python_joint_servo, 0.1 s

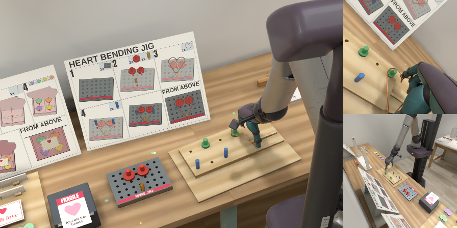R joints -27 34 -15 123 -7 -14 10, 494 105 82, 2 -9 -100, 97 23 0, 58, tips 16 -2 124, 15 98 126, 7 44 68, -10 41 61, -22 40 55. Torso joints 662. Camera -531 434 1197, 72 -7 -69, -17 -98 -8
arm.servo_j([-0.472, 0.597, -0.256, 2.152, -0.121, -0.241, 0.168])
arm.gripper.move(0.058)
arm.move_thumb(0.016, -0.002, 0.124)
arm.move_index(0.015, 0.098, 0.126)
arm.move_middle(0.007, 0.044, 0.068)
arm.move_ring(-0.010, 0.041, 0.061)
arm.move_little(-0.022, 0.040, 0.055)
torso.move(0.662)

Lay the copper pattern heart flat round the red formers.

arm.servo_j([-0.829, 0.641, -0.424, 2.098, 0.123, -0.158, 0.175])
arm.gripper.move(0.043)
arm.move_thumb(0.015, 0.002, 0.125)
arm.move_index(0.015, 0.094, 0.127)
arm.move_middle(0.006, 0.044, 0.068)
arm.move_ring(-0.011, 0.041, 0.061)
arm.move_little(-0.021, 0.040, 0.056)
